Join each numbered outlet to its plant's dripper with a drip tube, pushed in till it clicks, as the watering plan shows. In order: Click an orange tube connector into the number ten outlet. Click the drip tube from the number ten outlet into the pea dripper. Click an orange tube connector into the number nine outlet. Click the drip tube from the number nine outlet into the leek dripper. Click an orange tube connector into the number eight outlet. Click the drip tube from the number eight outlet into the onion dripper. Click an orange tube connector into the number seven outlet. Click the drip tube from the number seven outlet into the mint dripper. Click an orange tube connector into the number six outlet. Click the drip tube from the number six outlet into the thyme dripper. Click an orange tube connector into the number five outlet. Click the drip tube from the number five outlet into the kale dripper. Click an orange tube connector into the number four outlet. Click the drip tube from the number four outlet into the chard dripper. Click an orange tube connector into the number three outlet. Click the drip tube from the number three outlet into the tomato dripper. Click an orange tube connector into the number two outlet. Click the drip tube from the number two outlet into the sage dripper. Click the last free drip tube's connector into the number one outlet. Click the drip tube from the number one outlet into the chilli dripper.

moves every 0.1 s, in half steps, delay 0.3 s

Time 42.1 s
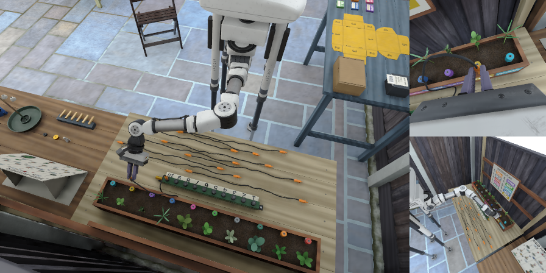C560 R411741336478569431405501531012e514690386

R502500499
hold
hold
R502502499
R502506499
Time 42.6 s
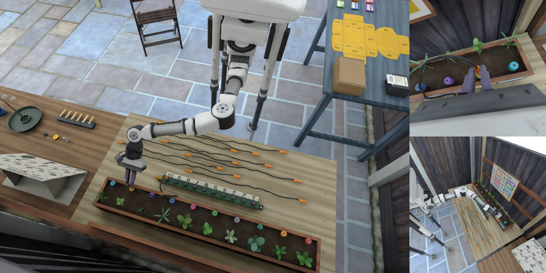C560 R410741332478568430405500531012e512692387

R500508497
R500508497497500500500
R502506499
R502506499
R500508497
R500512500
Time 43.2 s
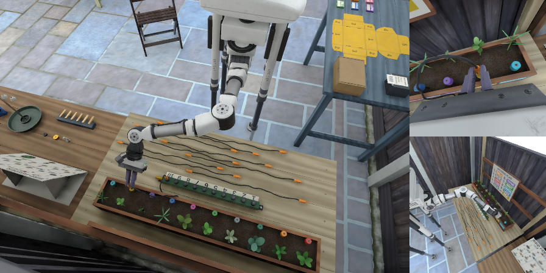C560 R411743331478568430405501531012e512693387

R500512500
R500512500
R500512500
R501516502503500500500
R501520502504500499500
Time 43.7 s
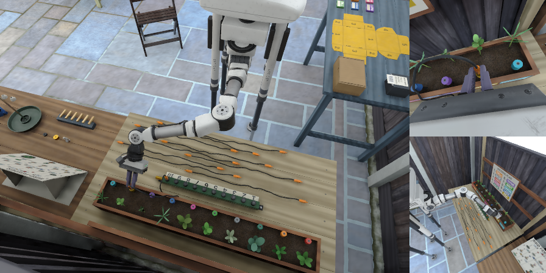C560 R411745331478567429405501531012e512694386

R501524502
R503526500505500496500e496504501
R503528500506500495500e494500502
R503532500e494506502
R503536500
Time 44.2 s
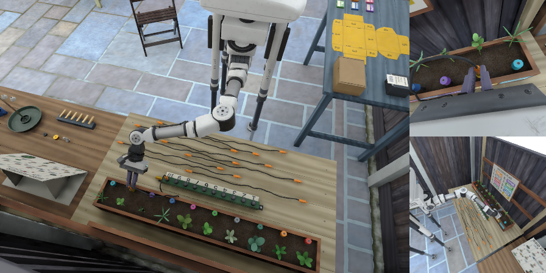C560 R411746331477567429405500531012e512695386

R503540500509498496500
R504544502
R504550502
R504552502511500495500
R498506497502500499500
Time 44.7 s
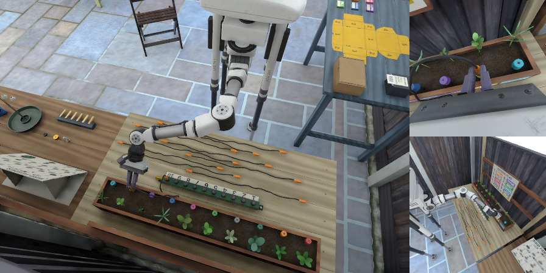C560 R411746331477567429405500530012e512695387

hold
hold
hold
hold
hold
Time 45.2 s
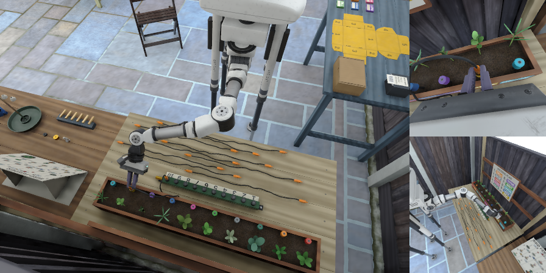C560 R411748331478567429405500530012e512696387

R499502498
R499498498
hold
hold
R499498498498500501513
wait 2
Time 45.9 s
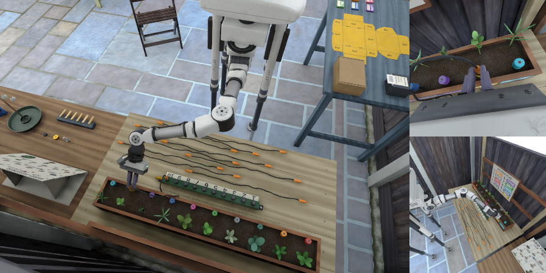C560 R411748331478567430405500530012e512696387

R499498498
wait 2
R504498512
R512496536e515486497
R519492560505500504500e530486493
R526488583514496509500e538490492
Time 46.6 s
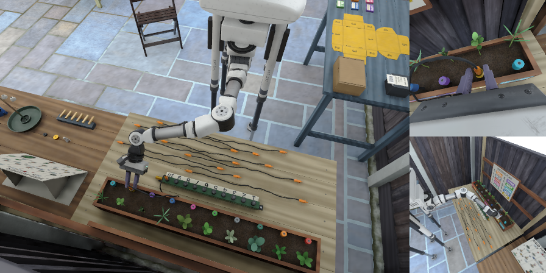C560 R410747330478567429405500530025e512696387

R529488593522494513500e546496491
R528490599527492517500e548504492
R528492599533492521500e551512492
R529494593534492522500e550520493
R529496580534492520503
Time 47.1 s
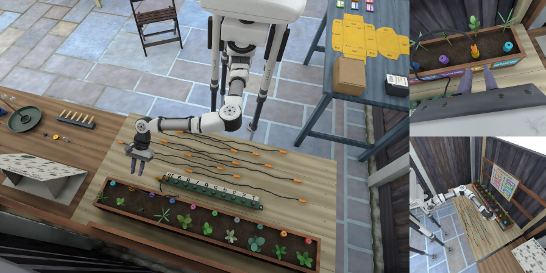C560 R416745348475571435404491528025e520693385

R529500563536492518500e551528495
R531508542536494518505
R534512522536494516500
R535512507536494516506
R534514500536496516500
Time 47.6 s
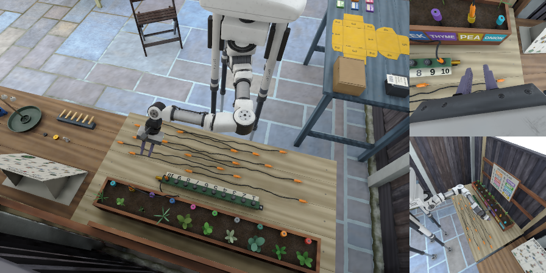C560 R423744371464582456407467514025e534698383

R535516497536496516503
R535516497535496514500
R535514497535494514500e549540516
R536514496537492513500e546542518
R538514494535490511504e540544520
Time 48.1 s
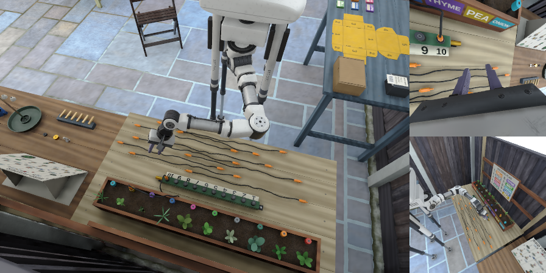C560 R433747373453586482413451496035e550712385

R538516494535488511500
R540514493534484510500
R540514493533482508500
R538514492534480505500
R538516492532478504500
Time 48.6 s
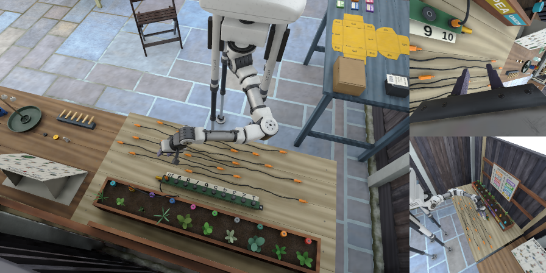C560 R443751372442582506421446472039e562724391

R538514492531476502503e531522522
R538514492530476500500e530516520
R537514490529474499500
R537516490528474497500
R537514490526474495500
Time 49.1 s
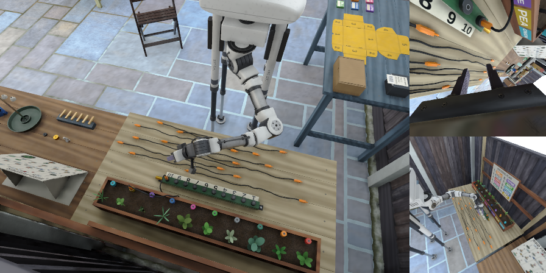C560 R454755370436574518432456441039e570733397

R536514491528472497500
R535514490528472497500
R535514490526474498500
R531524492527476500500
R527544493526476501500e517528530
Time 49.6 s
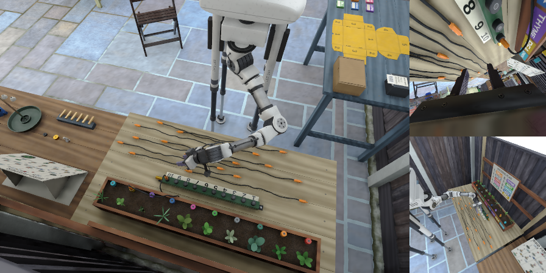C560 R464759367432570520450476417042e578738403

R516556495521482502500e510530527
R506552498512488503500e501528522
R500536500507494502500
R500516500
hold
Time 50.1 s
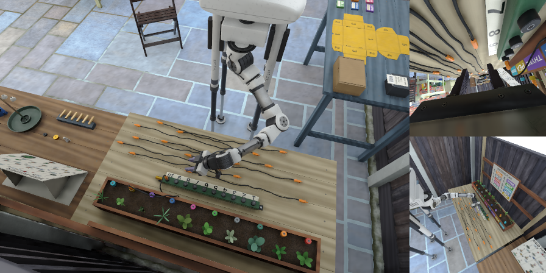C560 R472768365427565521470497405042e582744410

hold
R499510496497500492490
R497520492497498485480
R497530492495498484500
R500534493495498484500
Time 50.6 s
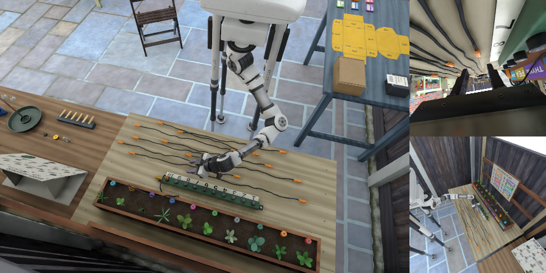C560 R472773365426564521472500404042e582747412

R501534494
R499530498
R500518500
hold
hold
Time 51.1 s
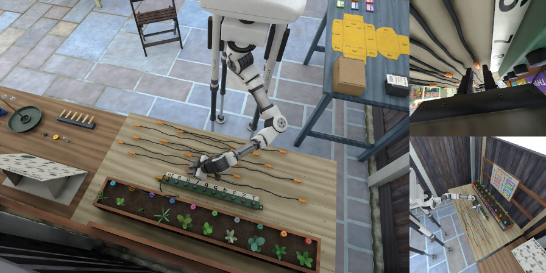C560 R471780363434573518474500404022e580745409

R500500500500500500478
hold
hold
hold
hold
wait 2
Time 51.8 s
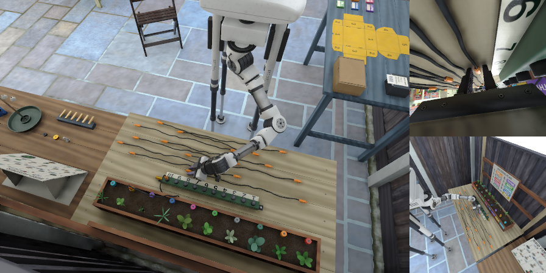C560 R471783364434573518474500403020e580746410

hold
R502488506495504496500
R505474511487510492500
R509460516480516490500e515460484
R510452520479518488500e517454483
R510452520478520487500e513452481
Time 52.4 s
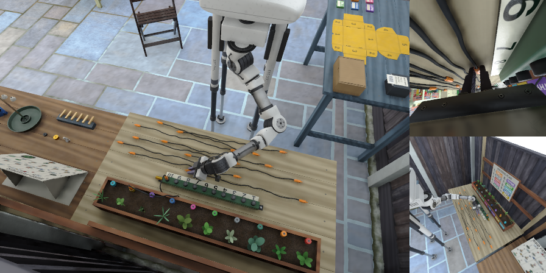C560 R471782364435574518473499404011e580745410

R507456517476522488500e509454481
R504464512475522486500
R498472507475520486500
R493480500475522486500
R490486497475522486500
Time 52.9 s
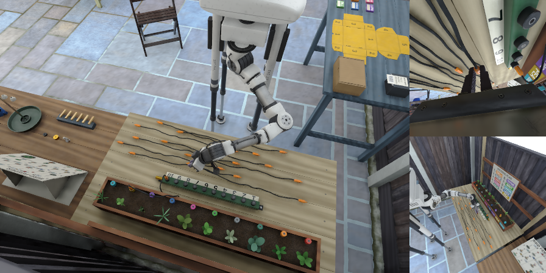C560 R474770369446584511456484412011e583733405

R491488494472522486500
R491488494472522486500
R490486493474522485500
R488486494474522485500e479460478
R488488494472522486500e480456480
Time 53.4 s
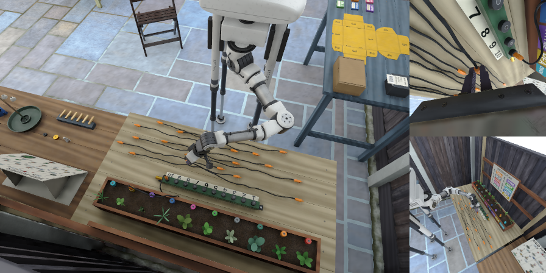C560 R472764369460591499436471429011e580723399

R488488494473522487500
R488488494475522486500
R488488494474522485500
R485488493472522486500
R484488492473522487500
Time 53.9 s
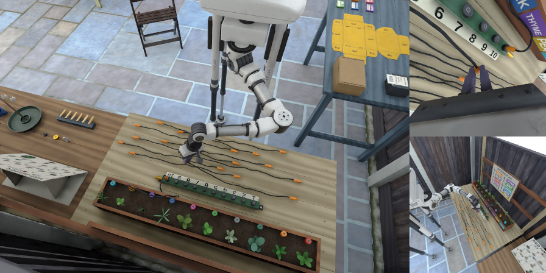C560 R469761367471594483419466452011e575712393

R485490493475522486500
R484490492474522485500
R483492490472520486500e475466489
R485496486475520486500e476468491
R486500481476520488500
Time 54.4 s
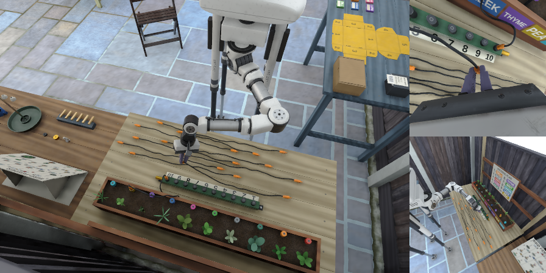C560 R465758365478591465407469479011e568704389

R488504477476520488500
R487508472476520488500
R486512468479518488500
R488516467480516490500
R490516463480516490500e485490496
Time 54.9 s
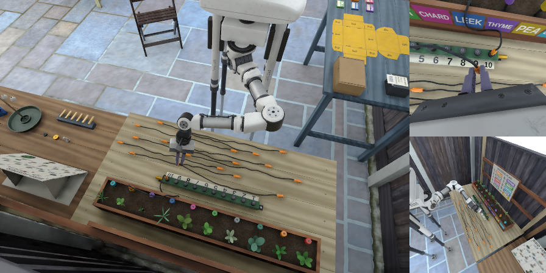C560 R461757361481583448402480503012e562698387

R490516463479518488500
R490514465479518488500
R491512474484514492500
R493508480488510494500
R497504490
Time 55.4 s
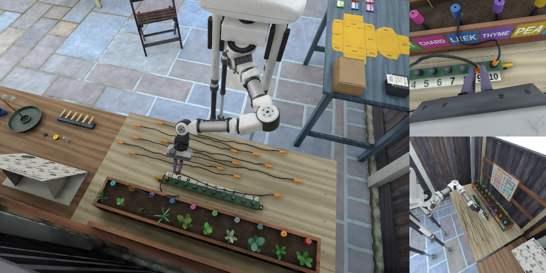C560 R458761351480574436403493522012e557696386

hold
R500500500
hold
R500502500
R500504500498500501500
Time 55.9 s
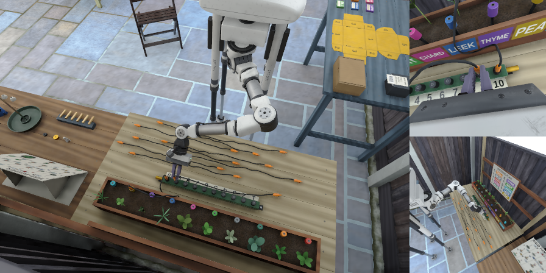C560 R456763346478569431405501530012e555696385

R500508500
R500510500497500500500
R500508500497500500500
R500508500498500501500
R502510499e500502500
R502512499e497500500
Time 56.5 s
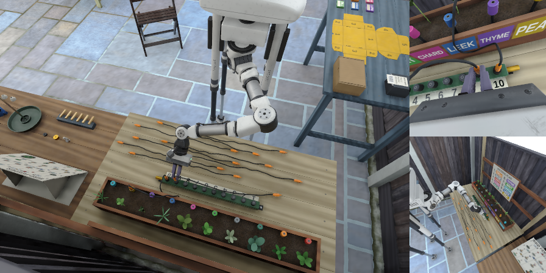C560 R456764347478568430405501530011e555698385

R500512500
R500512500502500499500
R501516502
R501518502504500499500
R501520502
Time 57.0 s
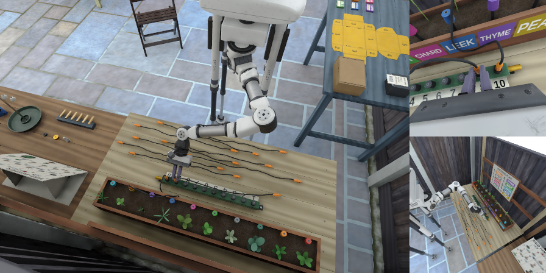C560 R457767346478567429405500530011e555699385

R501524502506500498500
R501528502
R501530502
R501532502508500497500
R502532503
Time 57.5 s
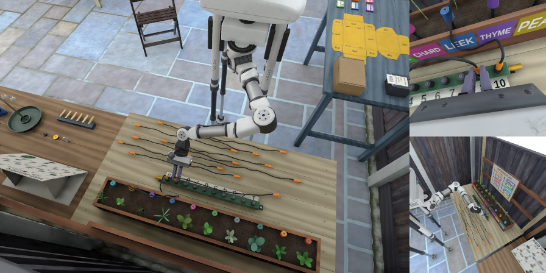C560 R457768346478567429405500530011e555700385

R502536503
R502542503
R498504497502500499500
hold
hold
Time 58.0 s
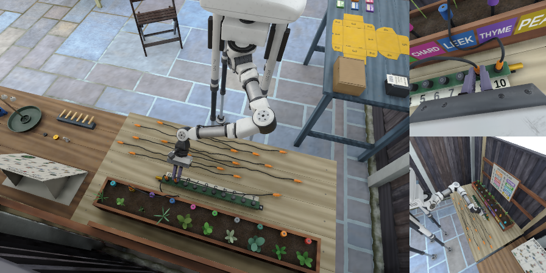C560 R457769346478567429405500530011e554701385

hold
hold
hold
R499500498
R499498498
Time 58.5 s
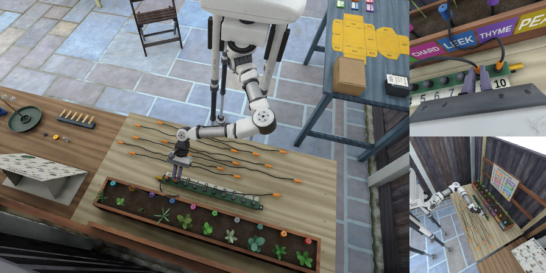C560 R457769346478567429405501530011e555701385

R499496498
hold
hold
R500500500500500500500
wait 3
R500500500500500500515
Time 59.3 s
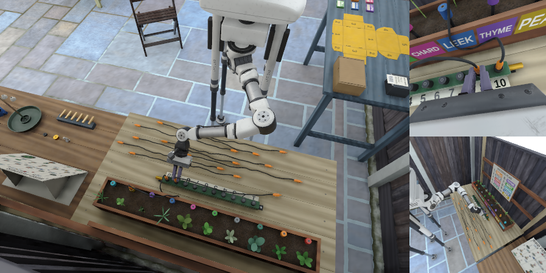C560 R457769346478568430405501530011e555701385

hold
hold
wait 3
R503498508
R508496528498500501500
R515490551499502498500e514490502
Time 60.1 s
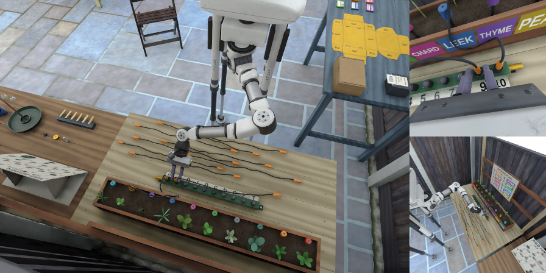C560 R457769346478568430405501530026e555701385

R522482573504506492500e514476502
R533478575509510486500
R547480555515514479500
R562484527518516474504e540438518
R571486502519518471500
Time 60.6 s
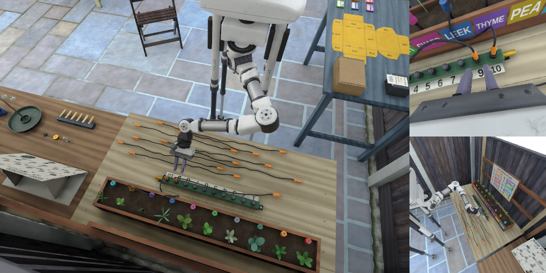C560 R460766359479570432406504533026e557699386

R577490486519518471506
R578490478519518471500
R579492476519518471506e538446529
R581492475519518471500e534446530
R581492475519518471500
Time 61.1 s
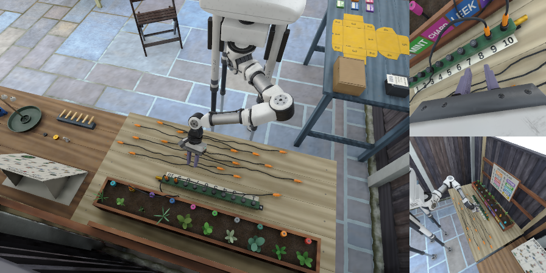C560 R478762362488584447415519549032e569685391

R580492474519518471500
R580492474517518473504e527486520
R581494475517518473500e525496517
R581496475519518471500e521504512
R581496475518518470500e513500508
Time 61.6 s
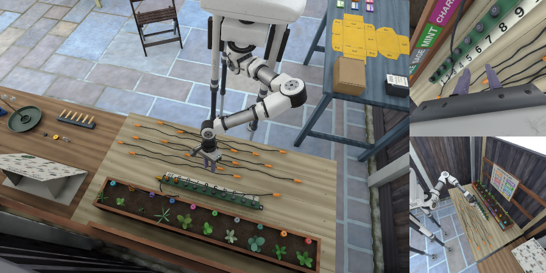C560 R500760356504593463432529567039e578673398

R581498475516518471500e512500506
R583500474517518473500e515516504
R581502475519518471503e511516502
R581502475519520471500e500502500
R582502472517520473500e494492499
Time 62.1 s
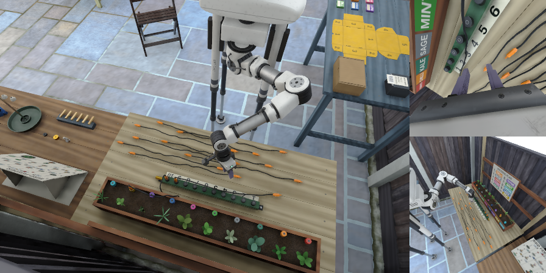C560 R523758349523594477452532582039e584673402

R582504472516518471500
R581506472516518471500
R581506472517518473500
R580506474519518471500e491500494
R580506474519518471500e486500491
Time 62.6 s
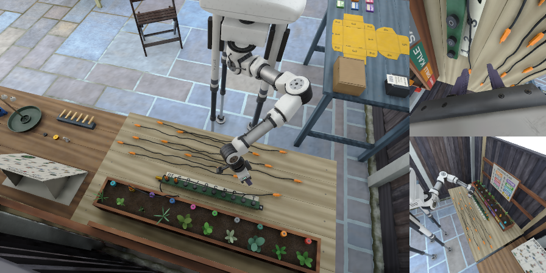C560 R545759342544589487476526593042e585674402

R582506472516518471500e487500492
R581508472516518471500e498518494
R574516473517518473500e504536492
R563538478515516477500e501544487
R545550484511514482500
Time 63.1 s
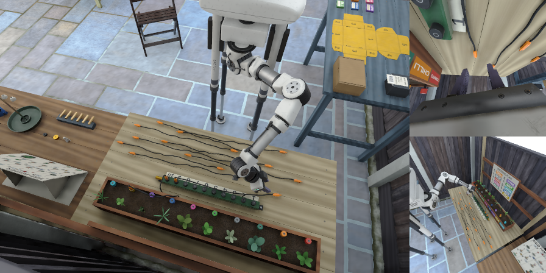C560 R567761335564576492497513599042e582675400

R521550492506508488500
R505538496502504493500
R500520500
hold
hold
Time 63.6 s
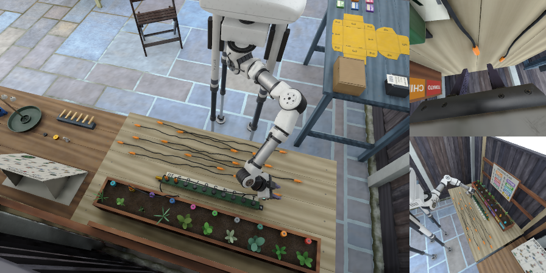C560 R579772331576565492510501600042e581685397

hold
R498520504500494500480
R499538508502490499500
R498544507
R498534501500498500500
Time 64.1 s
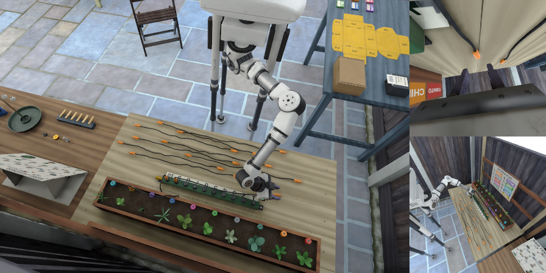C560 R580773331576564492510501600042e581687396

R500518500
hold
hold
R498500501500500500478
hold
